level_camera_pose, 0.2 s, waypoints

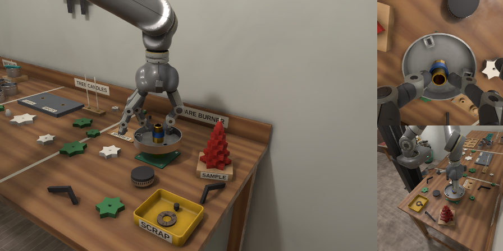R -73 331 693, 0 100 0, -100 0 -10, 25, tips 0 -26 176, 30 95 176, 0 22 178, -30 95 176. Camera 1239, 2 43 90, 100 -5 0
R482583423500600500400500490025t500500500i500500500m500500500r500500500

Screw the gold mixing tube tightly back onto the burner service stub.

R482580423500600500401500490057t500480499i500517491m500518500r500517491
